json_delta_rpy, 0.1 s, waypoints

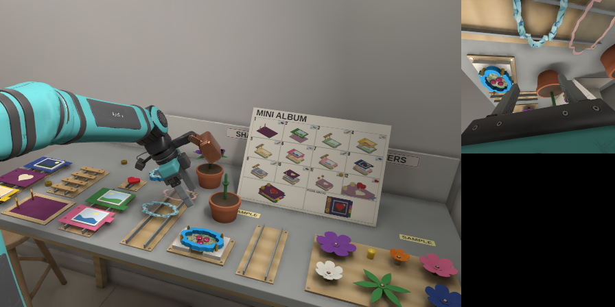R 540 -178 88, 7 -48 -88, 99 14 0, 78. Camera -315 -360 595, 91 8 -40, 11 -99 5

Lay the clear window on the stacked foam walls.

{"arm": {"position": {"x": 56.3, "y": 38.0, "z": -9.6}, "rotation": {"roll": 1.1, "pitch": 0.3, "yaw": -13.0}}}
